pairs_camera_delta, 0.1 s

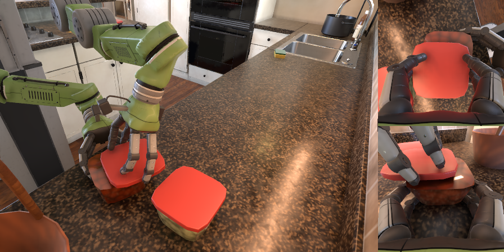R -192 97 565, 48 74 -46, -85 27 -46, 108, tips 18 -63 148, 18 61 147, -18 53 147, -18 -55 147. L -141 72 502, -36 86 36, -54 -51 67, 69, tips 18 50 147, 18 -35 147, -18 -69 146, -18 70 146. Camera 1354, 5 -81 -58

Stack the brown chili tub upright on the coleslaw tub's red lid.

R: position x=+0 y=+0 z=+0 rotation rx=-0.3 ry=+0.1 rz=-0.1 grip=-15 thumb thumb_x=+0 thumb_y=+29 thumb_z=+2 index index_x=+0 index_y=-50 index_z=-5 middle middle_x=+0 middle_y=-41 middle_z=-4 ring ring_x=+0 ring_y=+43 ring_z=-4 | L: position x=-20 y=+1 z=-3 rotation rx=+0.0 ry=+0.4 rz=+0.4 grip=+1 thumb thumb_x=+0 thumb_y=+0 thumb_z=+0 index index_x=+0 index_y=+0 index_z=+0 middle middle_x=+0 middle_y=+12 middle_z=+3 ring ring_x=+0 ring_y=-12 ring_z=+3
